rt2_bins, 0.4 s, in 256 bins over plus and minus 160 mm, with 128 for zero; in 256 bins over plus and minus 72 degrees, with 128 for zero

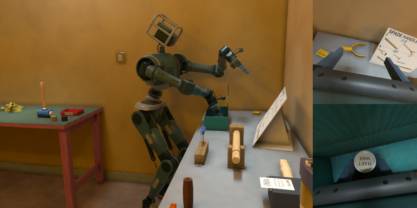R 457 82 23, 48 16 -86, 30 -95 -1, 55. L 595 167 348, 74 10 -67, 21 -97 9, 110. Base. Camera 1123 -1811 533, -53 83 -19, 85 53 -3

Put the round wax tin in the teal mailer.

0 128 128 127 128 128 128 131 128 128 128 128 128 128 0 128 128 128
